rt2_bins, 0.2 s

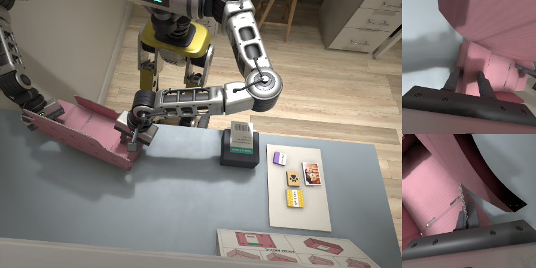R 501 -208 838, 30 45 -84, 83 -55 0, 2. L 470 45 898, 27 -31 -91, -8 -95 30, 40. Base. Camera 657 304 1586, -39 -7 -92, -30 95 5

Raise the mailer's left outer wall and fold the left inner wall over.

0 128 128 128 128 128 128 255 129 127 123 151 111 130 168 128 128 128
